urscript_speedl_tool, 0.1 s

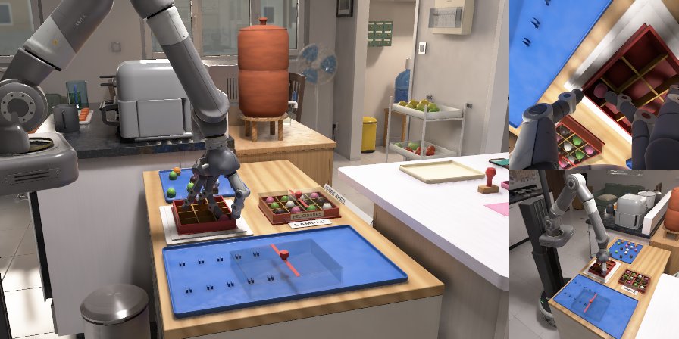R -82 475 1206, 13 99 -9, -81 16 57, 38, tips 0 -32 176, 30 125 157, 0 29 178, -30 125 157. Base. Camera 535, 0 29 96, 100 1 0

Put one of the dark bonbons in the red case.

speedl(in_tool([-0.006, -0.014, 0.003, 0.00, 0.00, 0.00]), a=5)
rq_move(191)
set_thumb([0.000, 0.000, 0.000])
set_index([0.000, 0.000, 0.000])
set_middle([0.000, 0.000, 0.000])
set_ring([0.000, 0.000, 0.000])
set_base([0.000, 0.000, 0.00])
